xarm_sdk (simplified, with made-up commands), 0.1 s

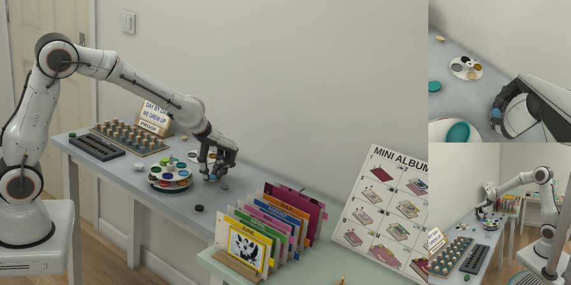R 641 193 831, 0 -1 -100, 87 50 0, 22, tips 21 41 176, 34 84 178, 9 85 178, -14 57 94, -30 55 85. Base. Camera 333 -1245 1595, 19 90 -40, 98 -17 8
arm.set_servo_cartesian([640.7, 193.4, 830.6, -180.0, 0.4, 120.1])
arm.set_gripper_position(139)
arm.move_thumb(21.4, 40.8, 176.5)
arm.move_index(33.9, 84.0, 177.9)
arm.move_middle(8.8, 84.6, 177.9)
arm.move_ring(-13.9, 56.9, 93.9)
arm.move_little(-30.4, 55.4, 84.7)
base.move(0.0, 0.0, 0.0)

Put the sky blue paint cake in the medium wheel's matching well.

arm.set_servo_cartesian([628.4, 189.2, 857.3, -179.9, 0.4, 121.6])
arm.set_gripper_position(40)
arm.move_thumb(21.4, 46.8, 175.5)
arm.move_index(32.9, 83.2, 177.2)
arm.move_middle(8.8, 82.6, 176.9)
arm.move_ring(-13.9, 56.9, 89.9)
arm.move_little(-29.4, 56.4, 80.7)
